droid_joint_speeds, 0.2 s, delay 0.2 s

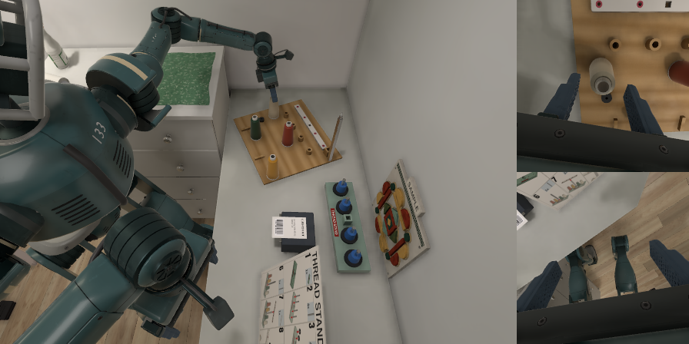R joints 112 32 -87 105 -68 99 -105, 399 -99 374, 0 0 -100, 0 -100 0, 110. L joints 94 115 -109 91 87 -64 7, 222 672 124, 15 9 -98, 52 -86 0, 55. Torso joints 280. Base. Camera 553 -143 858, -26 51 -82, 91 41 -4

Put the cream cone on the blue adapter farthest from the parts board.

[0.00, 0.00, 0.00, 0.00, 0.00, 0.00, 0.00, 0.00, 0.02, -0.08, -0.21, -0.08, 0.03, 0.20, 0.00, 0.50, 0.002, 0.000, 0.000, 0.00]
